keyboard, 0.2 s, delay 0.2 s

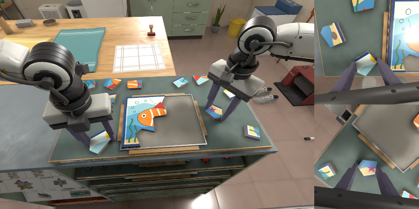R 207 400 303, 0 100 0, -62 0 79, 55. L -170 400 196, 0 100 0, 98 0 21, 64. Base. Head -5 50. Camera 437, 0 77 64, 100 0 0

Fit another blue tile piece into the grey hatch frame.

R> a18 r12 s7 e11 x2 L> a7 r12 s1 x2
